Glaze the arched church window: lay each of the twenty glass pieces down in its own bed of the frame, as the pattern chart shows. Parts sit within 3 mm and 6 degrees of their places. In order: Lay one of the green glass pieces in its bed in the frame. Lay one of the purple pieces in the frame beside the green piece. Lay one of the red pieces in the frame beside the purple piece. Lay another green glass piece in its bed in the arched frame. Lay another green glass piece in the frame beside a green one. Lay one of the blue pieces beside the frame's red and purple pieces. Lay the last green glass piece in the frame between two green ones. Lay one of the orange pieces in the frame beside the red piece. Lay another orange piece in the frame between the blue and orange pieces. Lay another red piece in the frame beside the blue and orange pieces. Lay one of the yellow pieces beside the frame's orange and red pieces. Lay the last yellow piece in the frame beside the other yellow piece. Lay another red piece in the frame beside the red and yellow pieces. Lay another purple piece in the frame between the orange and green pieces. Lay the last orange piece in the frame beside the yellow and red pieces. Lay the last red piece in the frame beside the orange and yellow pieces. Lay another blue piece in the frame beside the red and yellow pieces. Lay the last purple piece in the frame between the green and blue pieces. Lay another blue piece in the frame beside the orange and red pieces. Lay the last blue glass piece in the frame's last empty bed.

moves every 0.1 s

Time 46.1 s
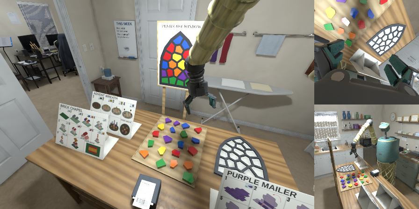C534 R553601381526596487596475510112e541470294 E500533

R485559502501494496500e516521537
R482559500501493498500e516523536
R479558498501492500500e517524535
R475556496502492502500e517525534
R472553494503493504500e517526532
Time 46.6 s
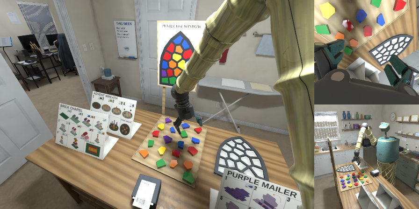C534 R543634381531595492593472522112e549484315 E500533

R469551492503493505500e517527530
R468547490503493507500e517528528
R467543488502494508500e516527526
R467537488502495509500e516526523
R467533487501496509500e515525521
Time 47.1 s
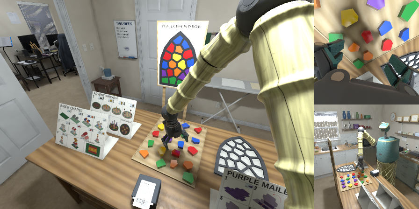C534 R525659375520598499593482532112e557499330 E500533

R469529485501496509500e514524519
R471524486501496509500e513522516
R474520488501497508500e511519513
R478516489500498507500e510517511
R482512490500499506500e509513508
